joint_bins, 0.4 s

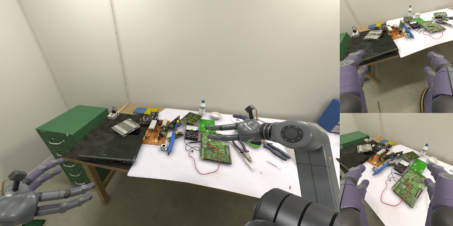R joints -29 11 77 140 -105 78 -118, 393 -529 306, 88 -11 -46, -9 -99 6, 151, tips 22 -87 176, 22 87 176, -22 87 176, -22 -87 176. L joints -3 36 5 127 -102 68 -132, 540 90 236, 46 -74 -48, -87 -47 -11, 151, tips 22 88 176, 22 -88 176, -22 -88 176, -22 88 176. Torso joints 540. Camera 125 -49 666, 72 -47 -51, -55 -84 0

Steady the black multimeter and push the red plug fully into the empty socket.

127 125 127 128 128 126 125 255 128 128 128 128 128 128 128 128 128 128 128 128 126 127 128 128 128 127 126 255 128 128 128 128 128 128 128 128 128 128 128 128 99
